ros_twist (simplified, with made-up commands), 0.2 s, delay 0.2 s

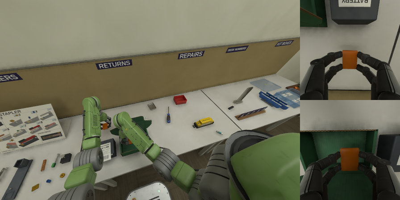R 455 38 88, 0 0 -100, -1 100 0, 39, tips 19 -28 146, 18 27 145, -18 26 145, -18 -29 146. L 603 201 113, 0 0 -100, 0 100 0, 31, tips 18 23 145, 18 -24 145, -18 -24 146, -18 23 145. Base. Camera 112 -22 807, 68 -20 -71, -28 -96 0

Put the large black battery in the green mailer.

right_twist: {linear: {x: -0.001, y: 0.000, z: -0.088}, angular: {x: 0.00, y: 0.00, z: 0.00}}
right_gripper: {position: 0.023}
right_thumb: {thumb_x: 0.000, thumb_y: 0.000, thumb_z: 0.000}
right_index: {index_x: 0.000, index_y: 0.000, index_z: 0.000}
right_middle: {middle_x: 0.000, middle_y: 0.000, middle_z: 0.000}
right_ring: {ring_x: 0.000, ring_y: 0.000, ring_z: 0.000}
left_twist: {linear: {x: 0.000, y: 0.000, z: 0.000}, angular: {x: 0.00, y: 0.00, z: 0.00}}
left_gripper: {position: 0.016}
left_thumb: {thumb_x: 0.000, thumb_y: 0.000, thumb_z: 0.000}
left_index: {index_x: 0.000, index_y: 0.000, index_z: 0.000}
left_middle: {middle_x: 0.000, middle_y: 0.000, middle_z: 0.000}
left_ring: {ring_x: 0.000, ring_y: 0.000, ring_z: 0.000}
cmd_vel: {linear: {x: 0.000, y: 0.000}, angular: {z: 0.00}}
